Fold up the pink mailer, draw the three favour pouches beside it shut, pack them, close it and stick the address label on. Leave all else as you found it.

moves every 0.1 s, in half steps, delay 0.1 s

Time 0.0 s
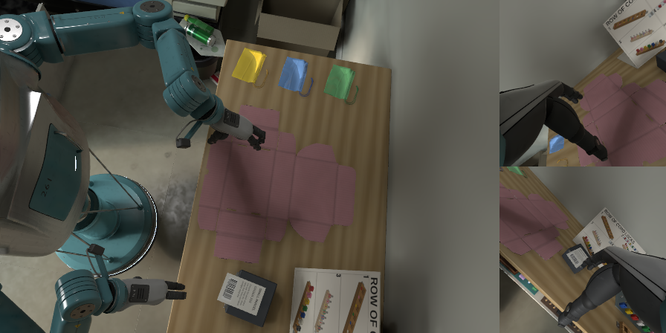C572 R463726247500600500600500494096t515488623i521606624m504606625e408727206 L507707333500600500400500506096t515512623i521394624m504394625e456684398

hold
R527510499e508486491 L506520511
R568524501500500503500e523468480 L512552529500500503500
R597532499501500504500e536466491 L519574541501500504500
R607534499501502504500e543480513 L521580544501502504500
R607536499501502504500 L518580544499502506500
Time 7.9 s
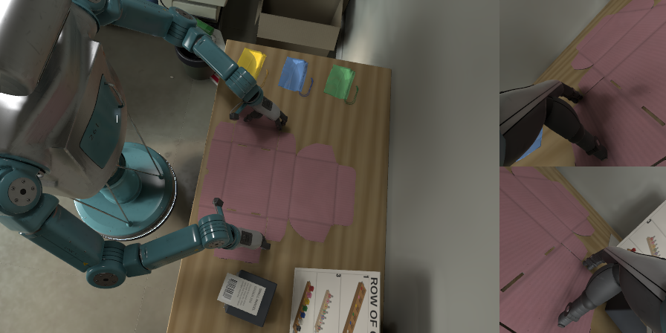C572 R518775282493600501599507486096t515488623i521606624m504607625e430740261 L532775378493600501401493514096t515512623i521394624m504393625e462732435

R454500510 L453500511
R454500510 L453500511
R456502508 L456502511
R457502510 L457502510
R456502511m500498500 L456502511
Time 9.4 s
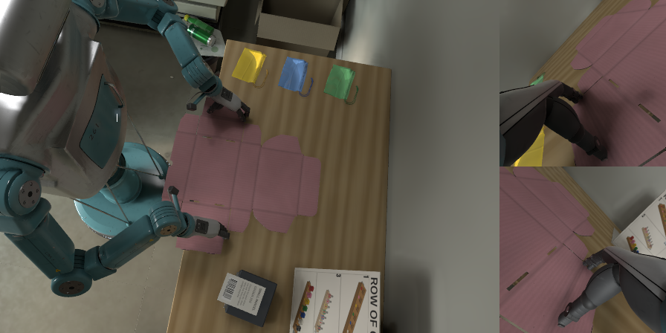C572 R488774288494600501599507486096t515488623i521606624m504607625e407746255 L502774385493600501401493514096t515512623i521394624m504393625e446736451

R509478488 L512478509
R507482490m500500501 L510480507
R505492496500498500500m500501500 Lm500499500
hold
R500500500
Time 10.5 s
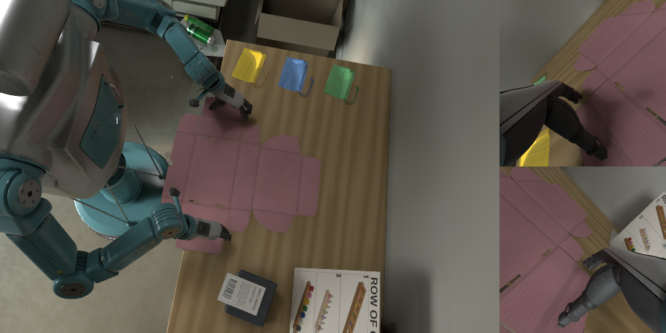C572 R490771286493600501599507487096t515488623i521606624m504606625e409745254 L503771386492600501401492514096t515512623i521394624m504394626e443740448

Le459544443
R501498504500498500500t500503501i500497501m500497500 L498498501500502500500e462536446
R503490518500486497500t500508501i500491501m500491500 L491492502499514496500e469518483
R507482532500472497500t500511501i500489501m500488500 L487484503496528491500
R509476538499466496500t500512500i500488500m500488500 L484480502494536489500
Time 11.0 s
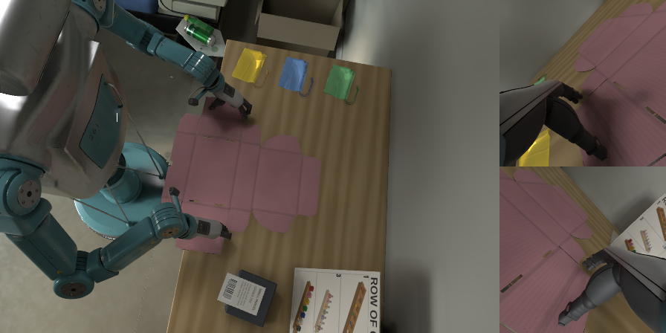C572 R490770288493600501599507491096t515491624i521602625m504603625e410745254 L503770386493600501402493518096t515512623i521394624m504394626e434749436

R510476540501466494500t500511500i500489500m500488500 L482478503494536489500
R508478540502466496500t500512500i500488500m500488500 L482480503496536491500
R509480541502466496500t500514500i500488500m500488500 L482480503496536491500
R509484541502464496500t500512500i500489500m500488500 L481480505493536490500
R510490543500464497500t500505500i500498500m500497500 L478482504493536490500
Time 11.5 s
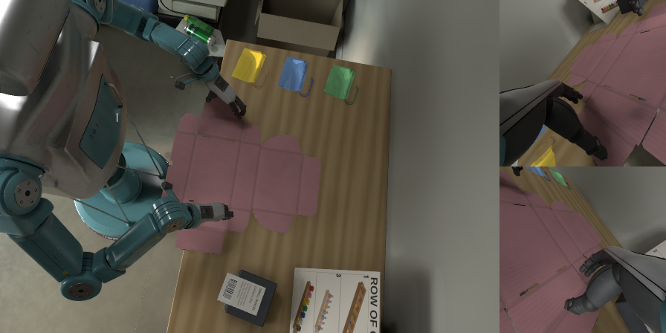C572 R492765298497600500598503521057t515511624i521582626m504583626e415743254 L499765386502600497413503549096t515512623i521394624m504394626e430745448

R510494543500466497500t500508499i500494499m500497499 L472484506493536490500
R510500546500466497500t499500500i500497500m500497500 L468488507493536490500
R509506548502466499500t500503500i500496500m500495500 L457492510491536492500
R509512548502466499500t501510498i500493499m500496499 L444496512488534491500
R509516551502466499500t502525494i500485497m500492498 L427500516486534491500e433450561
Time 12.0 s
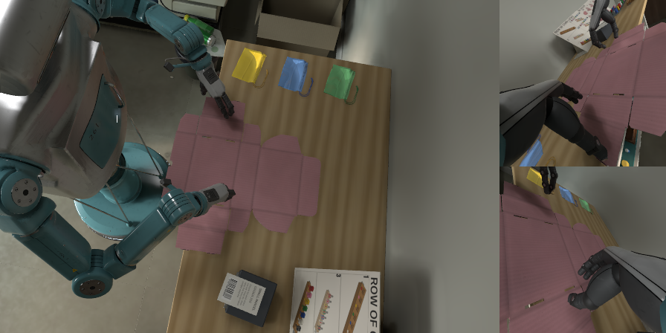C572 R495764310500600499586501551041t515519624i521574625m504575625e422741256 L491761388509599489434514574096t515512623i521394624m504394626e423737462

R510518550500466500500t500503500i500498500m500498500 L415508520486534491500e423436561
R510520550500466500500t499491502i500506501m500502501 L406512522484534492500e426420561
R510520550500464500500 L403512521484534492500e435410557
R509520551500464500500 L403514521485532494500e439418542
R510516546502470499500 L413512521487530493500e438446517
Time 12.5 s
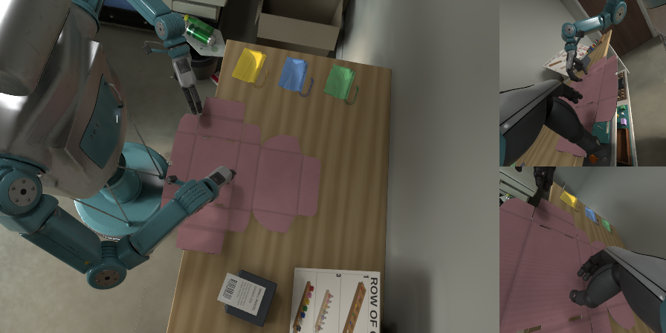C572 R497769323500600499566501575034t515523624i521572625m504573625e430741261 L468763392512595472461530587096t515512623i521394624m504394626e405719477

R505510529502482499500 L447508513492518496500e458476504
L481502505
L497500500
hold
hold
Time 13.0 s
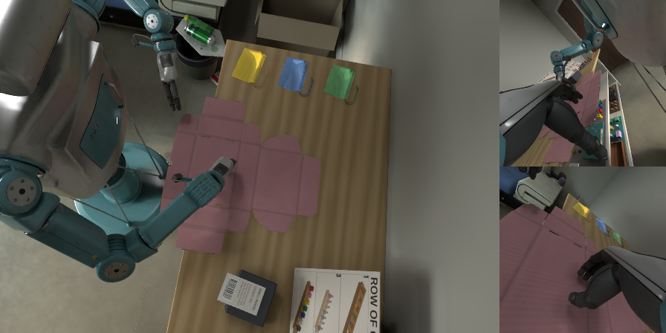C572 R498771330500600500554500584037t515521624i521573625m504573625e433740265 L457764394511593465474537589096t515512623i521394624m504394626e396712479

hold
Lt501500500
Lt520488503i501493497m500496499
Lt550458495i503480489m500483496
Lt558429477i504472482m500469489
Lt533412458i505469476m500462480
Lt495424456i503479481m500476486
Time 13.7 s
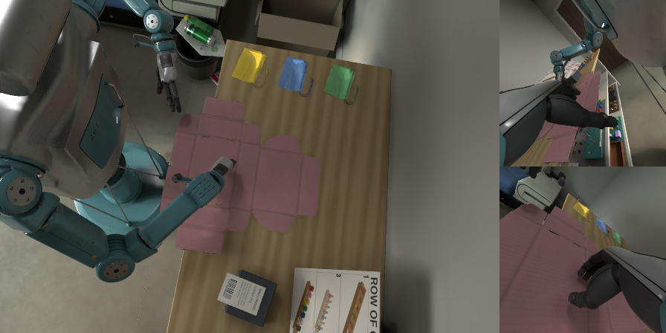C572 R498771330500600500554500584037t515521624i521573625m504573625e433740265 L457764394510593465474536589083t565475619i523378616m504376622e396712479

Lt479453473i502489489m500488490
Lt482480489i500496495m500493493
Lt490492496
R502504499 L496508498t494496499
R505516496 L479538489
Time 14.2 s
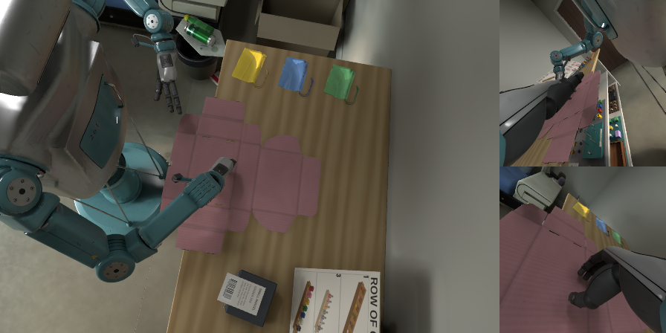C572 R498771330500600500554500584037t515521624i521573625m504573625e433740265 L457764394510593465474536589031t559398575i526357597m504347602e396712479

R506526495 L460570480500498500500
R503526498 L450584478499496498500
R502520499 L452586476499496498500
R499520498 L461590475497496500500
R499524498 L477590473494498499500
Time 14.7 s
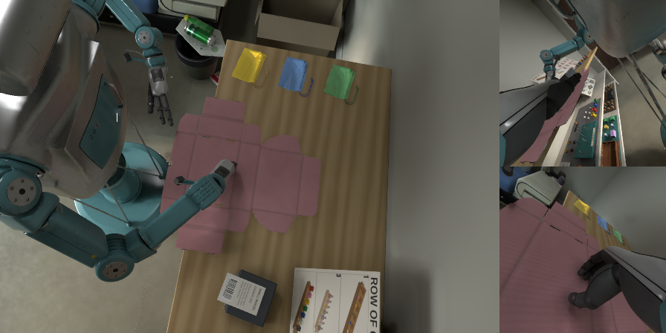C572 R499775329500600500554500584038t515520624i521573625m504573625e433741265 L447781390512593465472537589030t555396575i526356597m504346602e389719473

R499526498 L501580469492498499500
L523562465490500497500
Rt501502501i500501501 L541532461
L545504466497502500500
Rt501506500i500498500m500499500 L533476480498506501500
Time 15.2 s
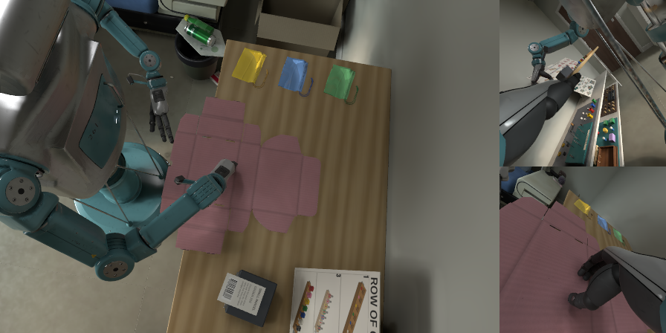C572 R499775329501600500554500584038t515519624i521572625m504573625e433741265 L448798381514590459472543586030t555396575i526356597m504346602e388734461

Rt501511498i500495499m500497499 L519458495500512500500
Rt501509498i500496499 L518448501503510500500
Rt500507499i500498500m500499500 L522446503504508502500
Rt500506500 L527446502508506504500
Ri500499500m500501501 L530448503512506503500
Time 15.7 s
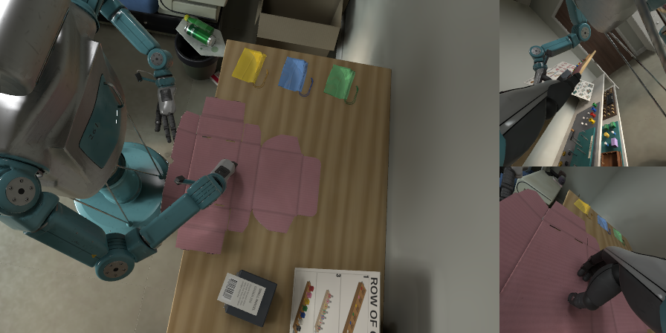C572 R500775329501600500554500584036t515519624i521571625m504571624e433741265 L454789379510591460478542588029t555396575i526356597m505349605e397733465

Rt500505500 L534452502515504503500e538500507
Ri499500500 L537458502515504503500m498496495
Rt500504500m500501500 L543462500515504503500
Rt500503500i500501500 L547466499515504503500m497495494
L552474498518504504500m497494493
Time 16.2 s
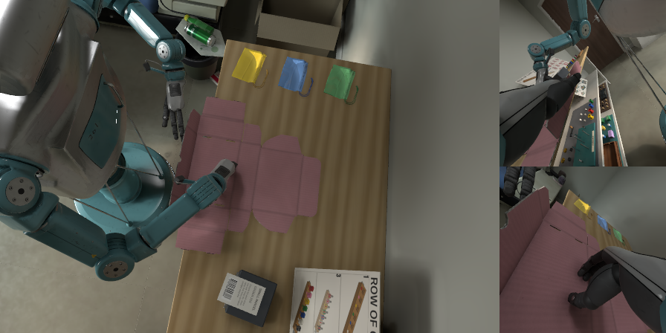C572 R499775329500600500554500584037t515519624i521571625m504571625e433741265 L462778380506596473482528594029t555396575i526356597m506349605e408733467

L554482499518504504500m496494493
L559490498517504502500m494494493
Rt500505500i500499500 L556496498515504503500
Rt500506500 L543502497512502503500m493496495
Ri500498500m500499500 L529504498510500503500m492498497
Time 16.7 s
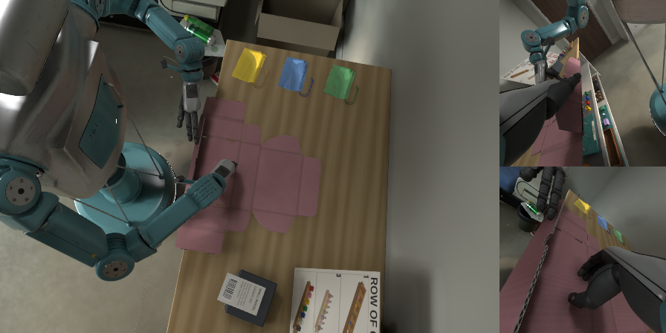C572 R500775329500600500554500584037t515520624i521571625m504572625e433741265 L475774381502599488488512598031t555396575i526356597m508345600e425736462

L516504498
Rt500505499i500499500 L504502499498498501500m491500499
Rt500504500m500501500 L484500502490496500500m492501499
Rt500503500 L471496505482498499500m493501500
Ri500500501 L476494508477504500500m495500499
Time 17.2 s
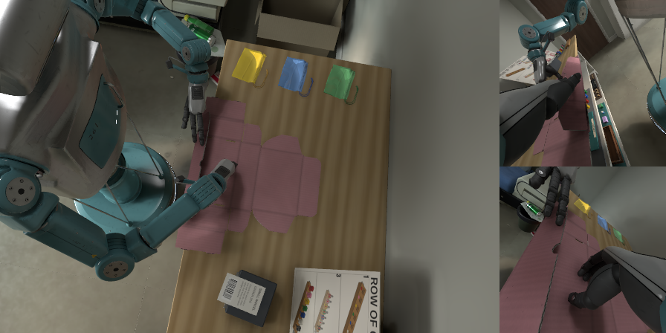C572 R500775329500600500554500584036t515520624i521571625m504571625e433741265 L476774380502599489488511599031t555396575i526356597m503344598e428736461

L493492513476508498500
Rt500504500 L514484525477506500500m498500500
Rt500504500i500501500 L526480531480502500500m501503504
Rt500503500 L520486520m504503505
L508496507m505502504
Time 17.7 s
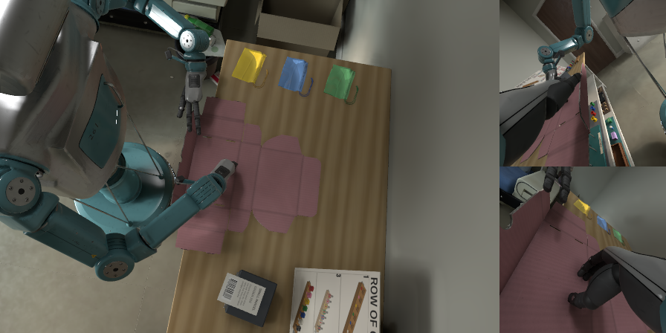C572 R500775329501600500554500584037t515519624i521571625m504572625e433741265 L475769384503595470493530595031t555396575i526356597m499344598e421732467

Ri500501500 L503500500
L503502500500500500500
Rt500504500
Ri500499500
Rt500505500
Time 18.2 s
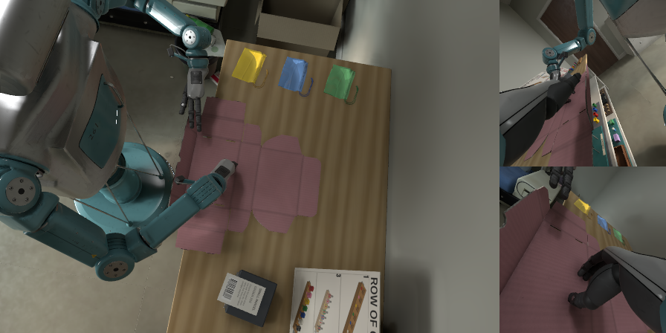C572 R500775329500600500554500584037t515520624i521571625m504572625e433741265 L476769385503595468493532595030t555396575i526356597m504346602e421731468

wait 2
L503502498
Rt500504500
Ri500500501
hold
Rt500503500
Ri500501500
Rt500503500 L527498509501496502500
Ri500502500 L568496523503488500500
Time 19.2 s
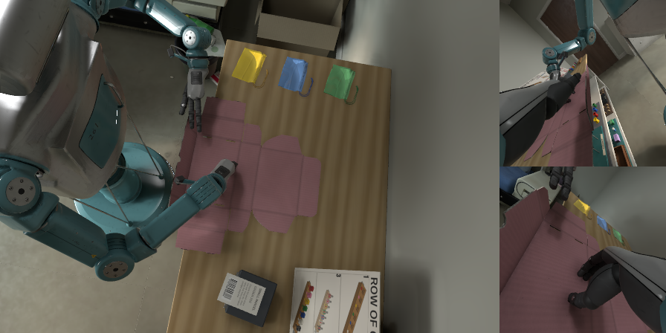C572 R500775329501600500554500584037t515519624i521571625m504572625e433741265 L477769385503595468493532595030t555396575i526356597m504346602e421732467

Rt500502500 L597496532503482500500
L603498532504482502500
L604506531503484500500
Rt500503500i500501500 L603516530502484499500
R496514498t500504500 L600524529502484499500
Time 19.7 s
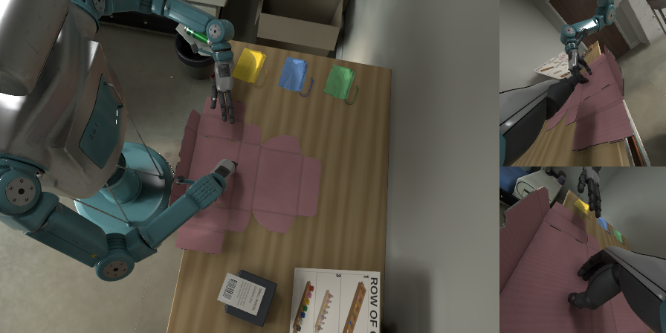C572 R500775329501600500554500584037t515520624i521571625m504572625e433741265 L501769393506596471479530593030t555396575i526356597m504346602e432733463

R496496498i501500500 L600528529500486500500
R478482507506494501500t501504500i500499500 L601532526499488498500
R451474522516482501500 L599534520499488498500
R432476529522474503500t500498500i500502500m500501500 L593544510500490497500
R429480532524470502500t500497500 L588556496
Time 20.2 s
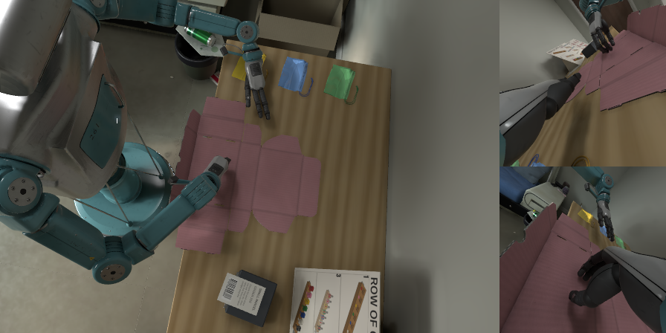C572 R493771332499600506547495588033t515524624i521571625m504572625e431741264 L527777400509595471469531590030t555396575i526356597m504346602e447734452

R435496530521474501500 L563550490
R443520524515482503500 L530524493
R460526513510490503500
R482514506 L498502501
R497504502
